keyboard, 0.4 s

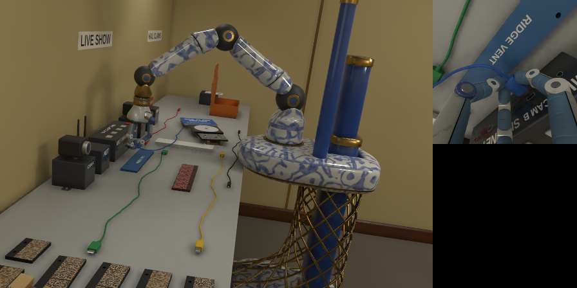R -240 459 1513, -4 100 0, -99 -4 -9, 13, tips 0 -8 146, 21 12 147, -10 5 146. Base. Camera 508, 3 27 96, 99 -12 0

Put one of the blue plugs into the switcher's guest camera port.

> a8 f1 w1 x12
